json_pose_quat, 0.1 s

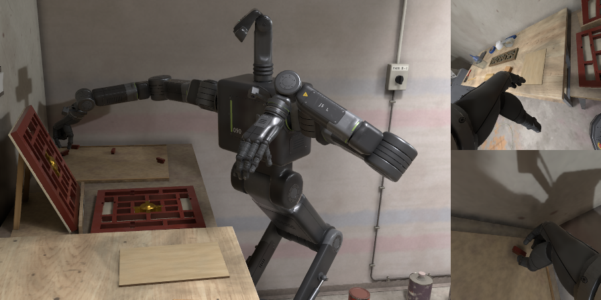R 314 -782 900, 0 1 -100, 41 -91 -1, 16, tips 15 25 125, 16 69 125, 6 44 74, -10 40 66, -22 39 60. L 337 253 1082, 0 0 -100, -100 0 0, 96, tips 15 12 123, 21 -106 124, 4 -106 125, -13 -107 122, -28 -104 102. Base. Camera 1240 1021 1497, -69 -66 -30, -70 72 2
{"right": {"position": [0.314, -0.782, 0.900], "rotation": [0.003, -0.978, -0.210, -0.001], "gripper": 0.016, "thumb": [0.015, 0.025, 0.125], "index": [0.016, 0.069, 0.125], "middle": [0.006, 0.044, 0.074], "ring": [-0.010, 0.040, 0.066], "little": [-0.022, 0.039, 0.060]}, "left": {"position": [0.337, 0.253, 1.082], "rotation": [0.001, -0.707, 0.707, 0.001], "gripper": 0.096, "thumb": [0.015, 0.012, 0.123], "index": [0.021, -0.106, 0.124], "middle": [0.004, -0.106, 0.125], "ring": [-0.013, -0.107, 0.122], "little": [-0.028, -0.104, 0.102]}, "base": [0.000, 0.000, 0.000]}

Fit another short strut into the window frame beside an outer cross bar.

{"right": {"position": [0.315, -0.783, 0.895], "rotation": [-0.001, -0.978, -0.208, -0.001], "gripper": 0.017, "index": [0.016, 0.068, 0.125], "little": [-0.021, 0.039, 0.059]}, "left": {"rotation": [0.000, -0.707, 0.707, 0.001]}}
